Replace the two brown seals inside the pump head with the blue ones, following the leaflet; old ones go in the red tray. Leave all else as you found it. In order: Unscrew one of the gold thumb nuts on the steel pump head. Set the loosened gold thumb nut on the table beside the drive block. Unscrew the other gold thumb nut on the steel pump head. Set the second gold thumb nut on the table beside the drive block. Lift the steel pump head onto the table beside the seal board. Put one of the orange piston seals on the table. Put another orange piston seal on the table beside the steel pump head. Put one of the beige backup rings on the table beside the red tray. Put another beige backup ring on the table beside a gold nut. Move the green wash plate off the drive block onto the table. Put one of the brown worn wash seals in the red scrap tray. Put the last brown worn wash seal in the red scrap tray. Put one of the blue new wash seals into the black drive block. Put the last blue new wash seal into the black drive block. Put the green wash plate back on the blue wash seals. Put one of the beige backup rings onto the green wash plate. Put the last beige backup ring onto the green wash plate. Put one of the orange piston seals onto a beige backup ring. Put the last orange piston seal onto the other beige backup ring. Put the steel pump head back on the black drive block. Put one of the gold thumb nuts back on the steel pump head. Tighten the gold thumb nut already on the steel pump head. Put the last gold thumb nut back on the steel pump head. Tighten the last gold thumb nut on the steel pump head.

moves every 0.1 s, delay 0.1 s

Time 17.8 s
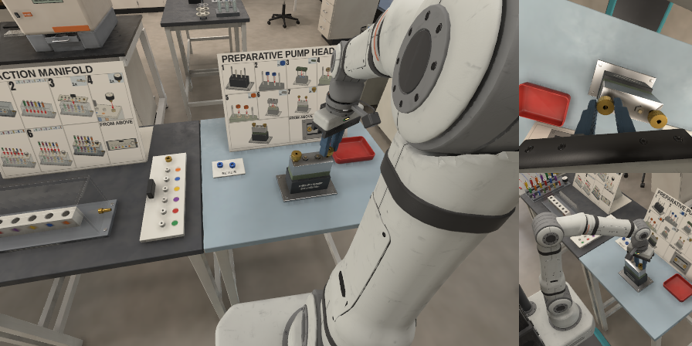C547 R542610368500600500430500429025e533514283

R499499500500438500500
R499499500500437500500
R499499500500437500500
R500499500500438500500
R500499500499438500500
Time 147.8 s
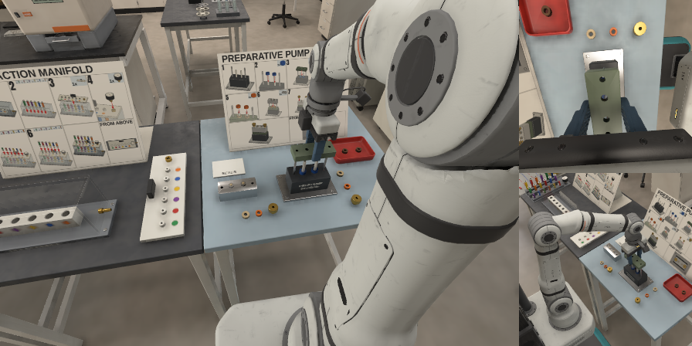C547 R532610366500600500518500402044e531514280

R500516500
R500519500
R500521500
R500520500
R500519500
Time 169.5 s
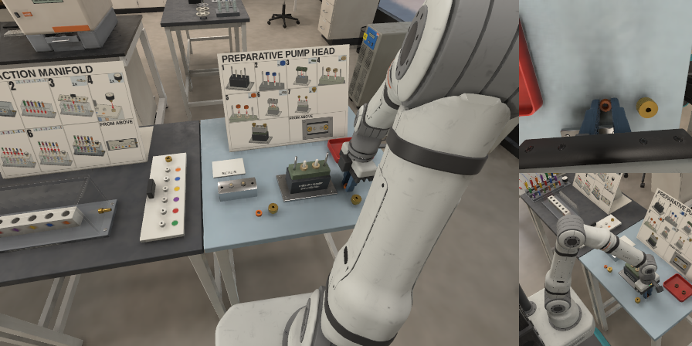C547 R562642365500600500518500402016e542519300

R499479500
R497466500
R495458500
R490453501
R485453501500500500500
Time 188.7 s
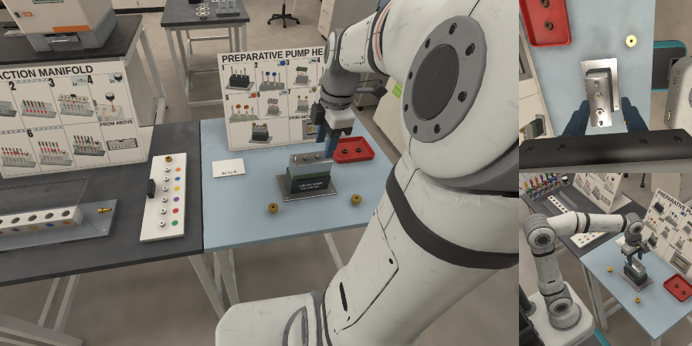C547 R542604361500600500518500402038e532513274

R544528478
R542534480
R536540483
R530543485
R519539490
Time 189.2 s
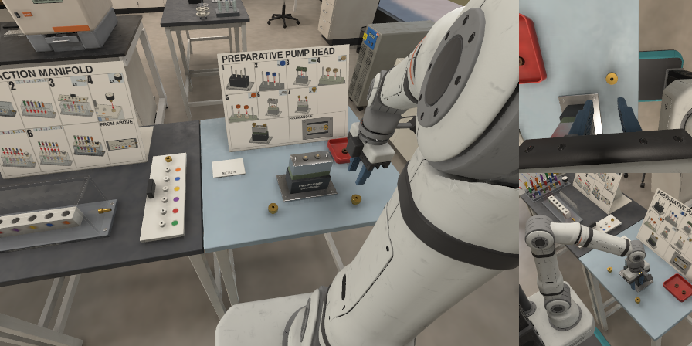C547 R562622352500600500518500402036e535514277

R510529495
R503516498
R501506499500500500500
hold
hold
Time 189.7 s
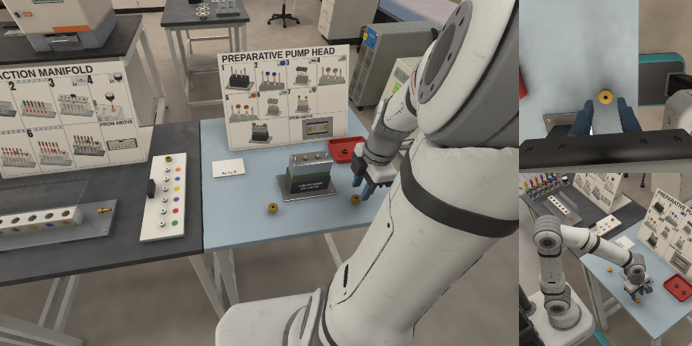C547 R565630350500600500518500402036e537514282

R500507501
R500514501
R500517501
R500515500
R500512500
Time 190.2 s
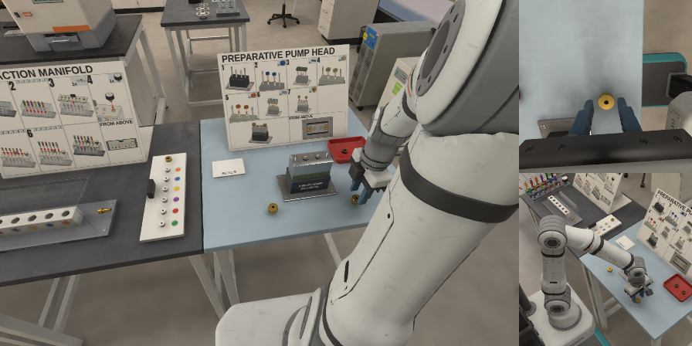C547 R565636351500600500518500402036e539515286

R500509500
hold
R500501499
R500500499500500500484
R501500500
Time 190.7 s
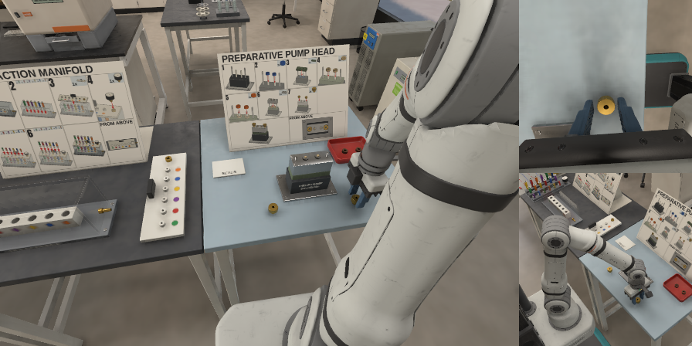C547 R565639351500600500518500402036e540516288

hold
hold
hold
hold
hold
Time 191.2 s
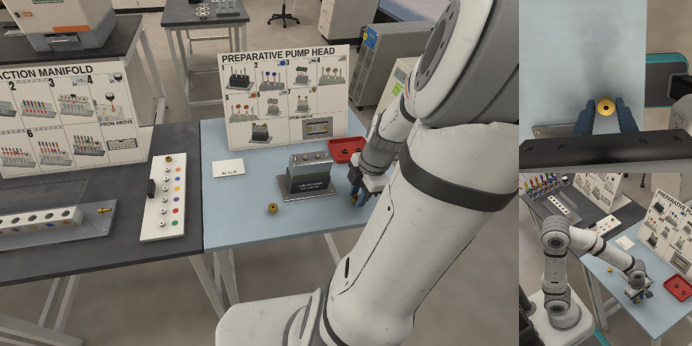C547 R565639351500600500518500402025e540516288

hold
hold
R500500500500500500495
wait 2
R499488500
R499475500
R497460501
R495452504
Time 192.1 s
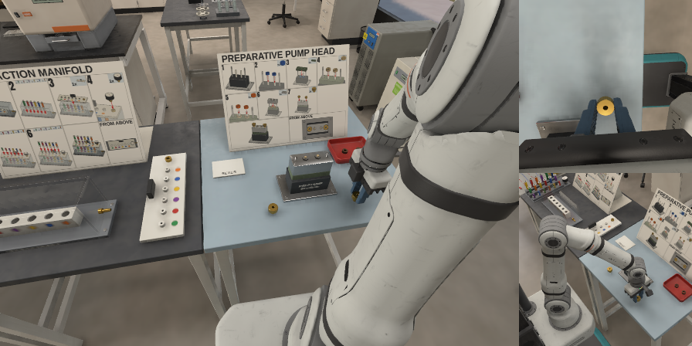C547 R564632351500600500518500402024e537514282

R490447509
R484448513
R477453519
R471461523
R466473528
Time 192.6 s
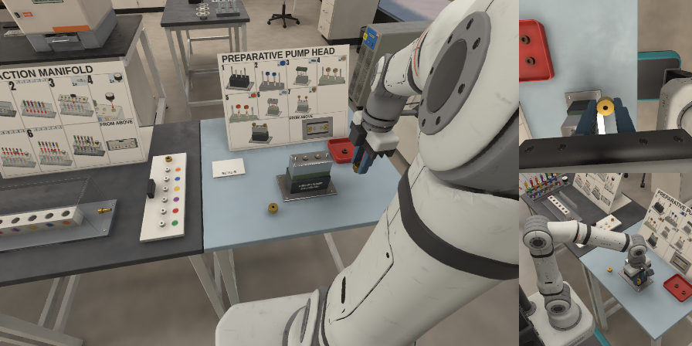C547 R556606357501600500518500402024e533513274

R464486530
R472502524
R484512514
R494511505
hold
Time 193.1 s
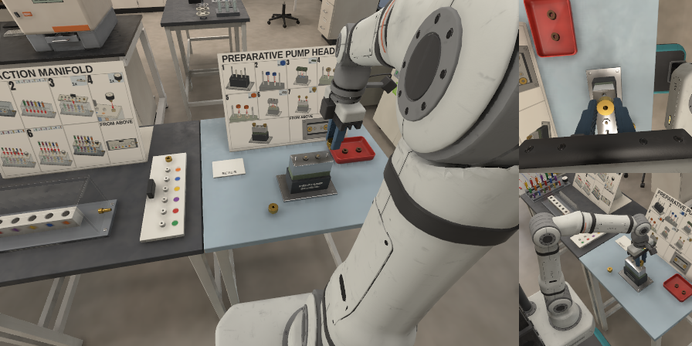C547 R543604368500600499518499402024e533514281

hold
hold
R500503499
R500506499
R500508499
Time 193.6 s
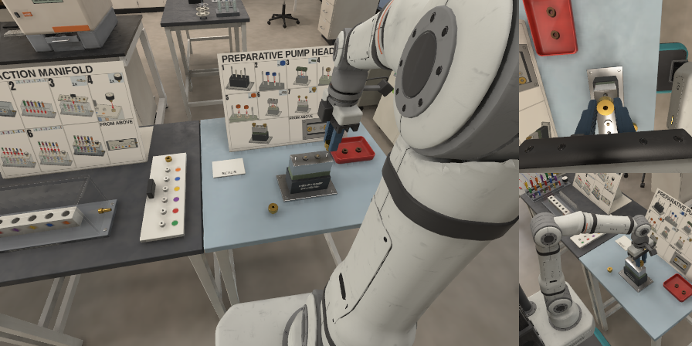C547 R543605368500600500518500402024e533514281

R500508500
R500507500
R500506500
R500504500
hold
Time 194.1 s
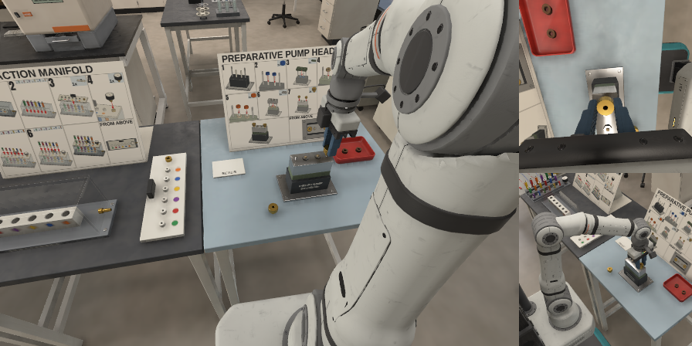C547 R543609368500600500518500402024e533514282

hold
R500500500500524500500
R500500500501548500500
R500500500501560500500
R500500500501560500500
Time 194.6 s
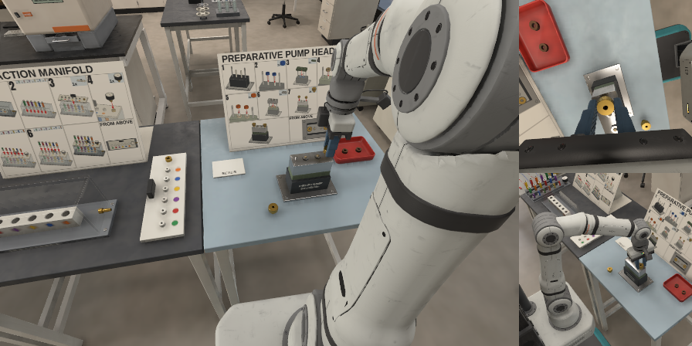C547 R543609368500600500475500403024e533514282

R500500500501560500500
R500500501501560500500
R500500501501561500500
R500500501501561500500
R500500501501560500500
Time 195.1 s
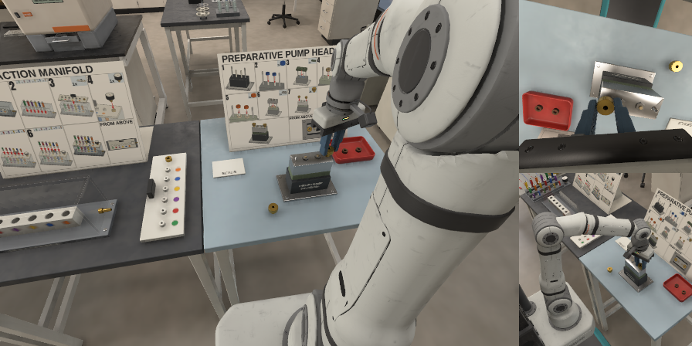C547 R543609368500600500403500477024e533514283

R501500501501560500500
R501500501501560499500
R501500501501561499500
R501500501501561500500
R501500501501560500500
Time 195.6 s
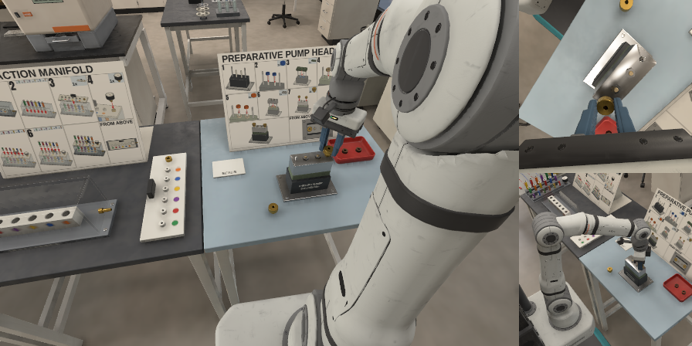C547 R542609368500600500434500575024e533514283

R501500501501560500500
R501500500501560499500
R501500500501560499500
R501500500501560500500
R501500500501561500500
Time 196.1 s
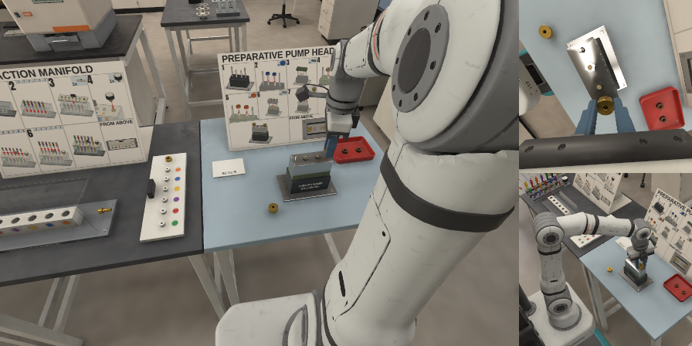C547 R542609368500600499535501594024e533514283

R501500500501561499500
R501500500501560499500
R501500500501556499500
R501500500501537499500
hold
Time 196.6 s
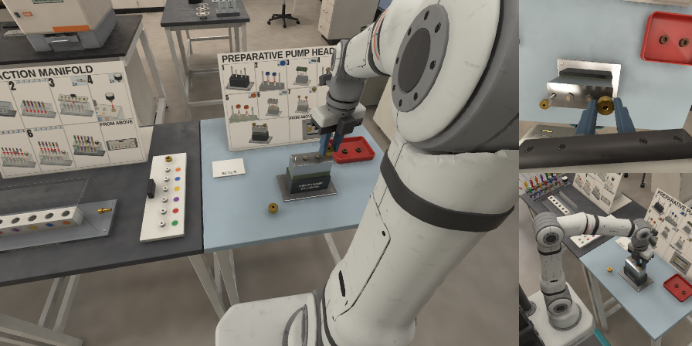C547 R543609368500600500598500518024e533514283

hold
hold
R501500500500500500510
R501500500500500500506
hold
hold
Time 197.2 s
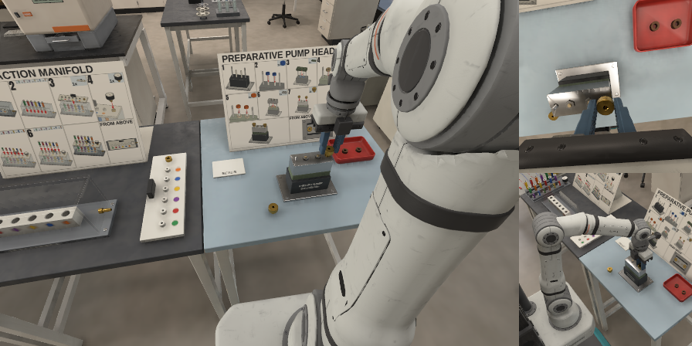C547 R543609368500600500599500513030e533514283

R499500500500487499500
R500500500500463499500
R500500500500445500500
R500499499499439500500
R500499500499438500500
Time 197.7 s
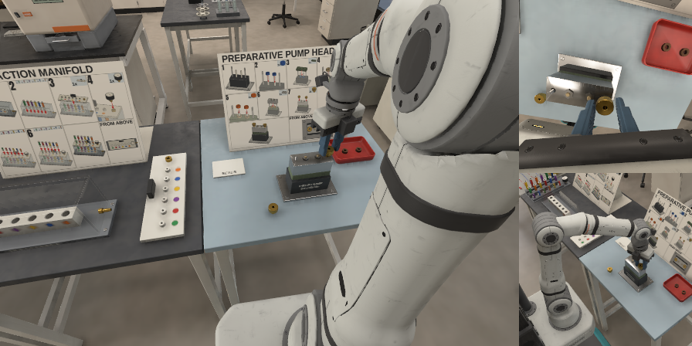C547 R543609368500600500577500563030e533514282

R500500500499438500500
R500500500499438500500
R500500500500438500500
R500500500500438500500
R500500500499438500500
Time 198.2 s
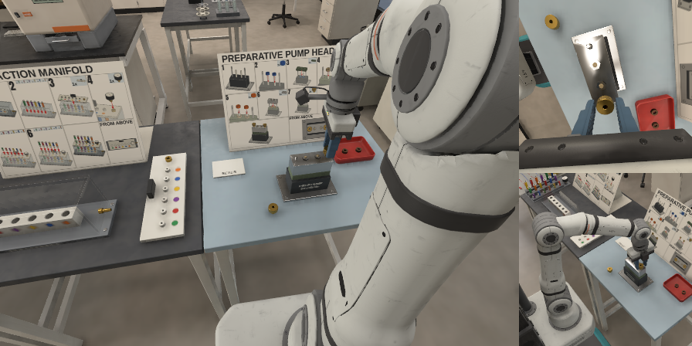C547 R543609368500600501477500597030e533514282

R500500500499437500500
R500500500499437500500
R500500499499438500500
R500500500499438500500
R500500500500438500500
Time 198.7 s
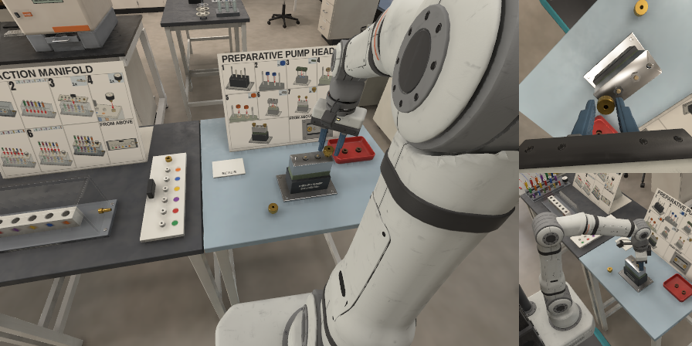C547 R543609368500600500403500522030e533514283

R500499500500438500500
R500499500500438500500
R500500500499438499500
R500500500499438499500
R500500500500438500500
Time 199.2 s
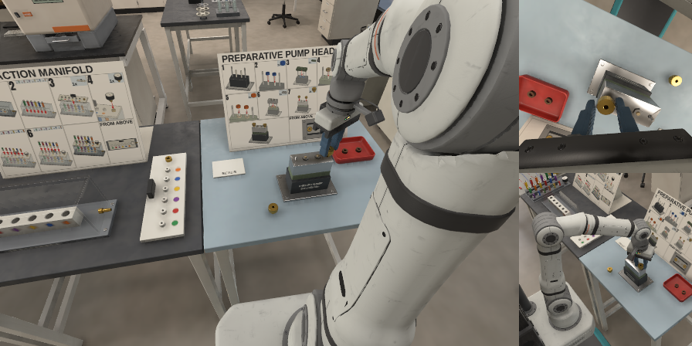C547 R543609368500600500437500422030e533514283

R500500500500438500500
R500500500499438500500
R500500500499438500500
R500500500500438500500
R500500500500438500500
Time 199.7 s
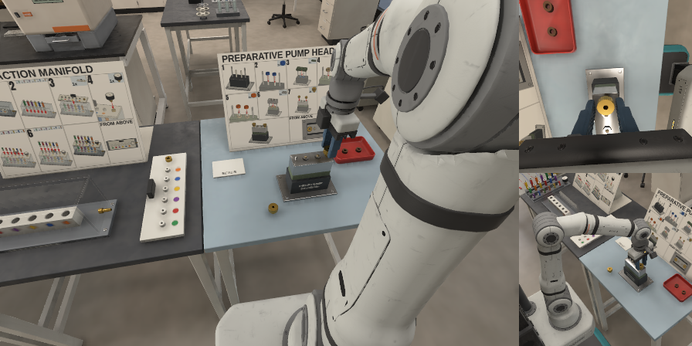C547 R543609368500600500542500409030e533514283

R500499499500438500500
R500500500499451500490
R500500500500474500500
R500500500
hold
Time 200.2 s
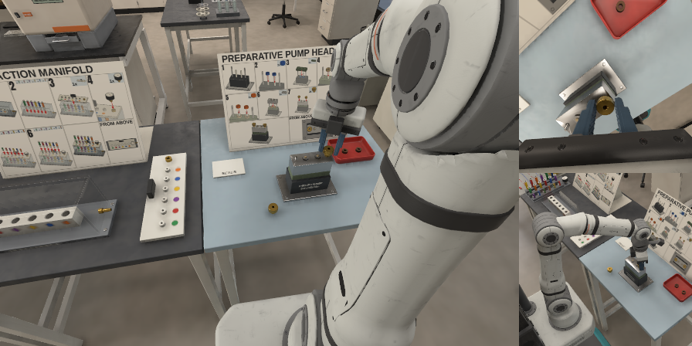C547 R543609368500600500594500466025e533514282

hold
hold
R500500500500514500500
R500500500500537500500
R500500500500555500500
R500500500501561500500
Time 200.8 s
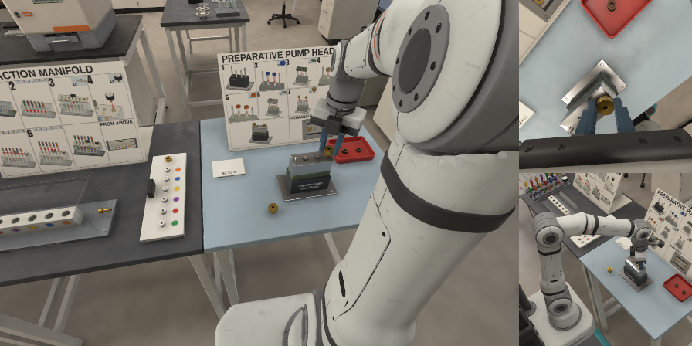C547 R543609368500600500577500436024e533514283

R500500500501562500500
R500500500501562500500
R500500500501562500500
R500500500501562500500
R500500500501563500500
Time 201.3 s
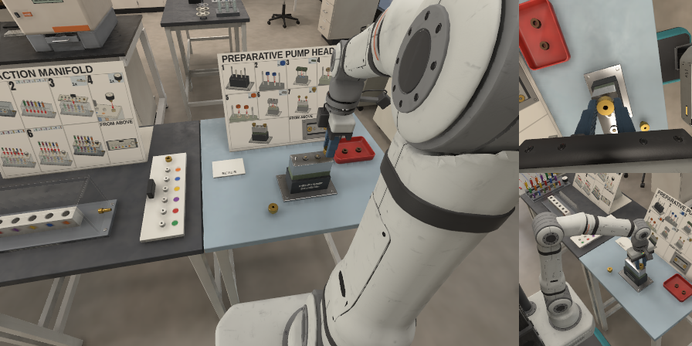C547 R543609368500600500477500403024e533514283

R500500500501563500500
R500500500501562500500
R500500501501562500500
R500500501501562500500
R501500501501562500500
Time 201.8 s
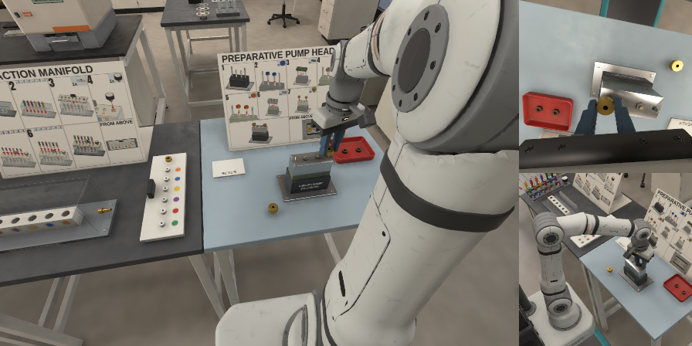C547 R543609368500600499402500478024e533514283

R501500501501562500500
R501500501501562499500
R501500501501562499500
R501500501501562499500
R501500500501563499500
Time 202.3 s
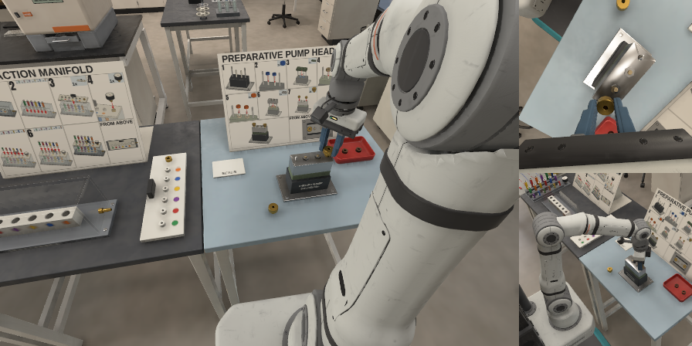C547 R543609368500600499437500578024e533514283

R501500500501563499500
R501500500501562500500
R501500500501562500500
R501500500501562500500
R501500500501562499500
